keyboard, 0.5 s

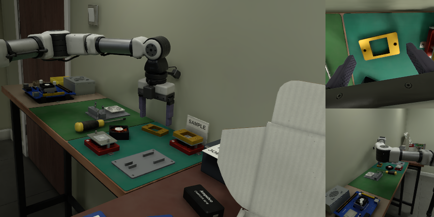R 4 308 870, 6 99 8, 81 0 -59, 94. Camera 359, 3 30 95, 100 -9 0

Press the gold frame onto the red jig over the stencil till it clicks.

> d1 f15
